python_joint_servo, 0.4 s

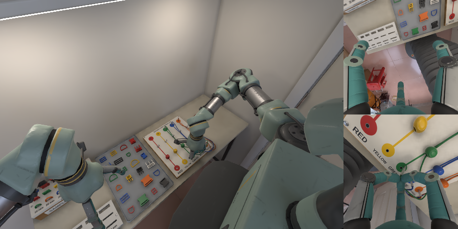R joints 81 54 -111 133 -139 90 -46, 325 -243 811, -3 -2 -100, 22 -97 2, 1, tips 0 -11 132, 9 5 133, -4 2 133. L joints 111 42 -93 120 -108 112 -49, 405 171 1070, 0 0 -100, 0 -100 0, 142, tips 0 82 147, 71 -41 147, -71 -41 147. Torso joints 364. Base. Camera 159 149 1537, 43 -54 -73, -78 -62 -1
right.servo_j([1.406, 0.945, -1.933, 2.327, -2.435, 1.566, -0.802])
right.gripper.move(0.001)
right.move_thumb(0.000, -0.011, 0.132)
right.move_index(0.009, 0.005, 0.133)
right.move_middle(-0.004, 0.002, 0.133)
left.servo_j([1.936, 0.727, -1.626, 2.089, -1.879, 1.952, -0.848])
left.gripper.move(0.142)
left.move_thumb(0.000, 0.082, 0.147)
left.move_index(0.071, -0.041, 0.147)
left.move_middle(-0.071, -0.041, 0.147)
torso.move(0.364)
base.move(0.000, 0.000, 0.000)

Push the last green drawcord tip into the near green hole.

right.servo_j([1.398, 0.936, -1.935, 2.348, -2.453, 1.577, -0.775])
right.gripper.move(0.000)
right.move_thumb(0.000, -0.008, 0.131)
right.move_index(0.004, 0.002, 0.130)
right.move_middle(0.001, 0.000, 0.129)
